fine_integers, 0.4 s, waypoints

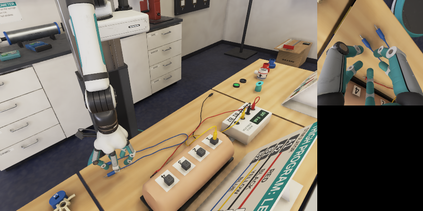R 566 -171 63, 0 -2 -100, 1 100 -2, 49, tips 0 -37 147, 25 -8 146, 17 24 146, -18 24 146, -25 -8 147. Base. Camera 1012 -244 581, -71 40 -58, 52 85 -6
56556,-17135,6254,179,31398,-304,4866,0,-3698,14667,2476,-805,14649,1748,2416,14647,-1777,2441,14640,-2515,-809,14711,0,0,0

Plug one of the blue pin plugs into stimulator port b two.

55920,-18957,3198,282,31391,136,4880,0,-3739,14722,2484,-815,14646,1752,2435,14648,-1777,2454,14635,-2502,-798,14702,-8,-15,0
